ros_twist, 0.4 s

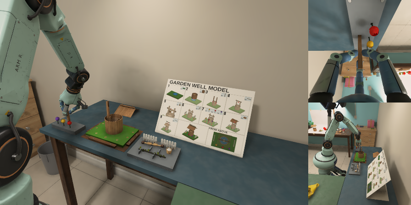R 369 267 90, 3 48 -88, -84 49 24, 18, tips 0 -12 146, 12 7 147, -21 12 147. Base. Camera -148 -398 454, 87 31 -37, 35 -94 4

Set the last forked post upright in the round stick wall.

twist: {linear: {x: 0.000, y: 0.000, z: 0.022}, angular: {x: 0.00, y: 0.00, z: 0.00}}
gripper: {position: 0.002}
thumb: {thumb_x: 0.000, thumb_y: 0.005, thumb_z: 0.000}
index: {index_x: -0.002, index_y: -0.001, index_z: -0.001}
middle: {middle_x: 0.000, middle_y: 0.000, middle_z: 0.000}
cmd_vel: {linear: {x: 0.000, y: 0.000}, angular: {z: 0.000}}
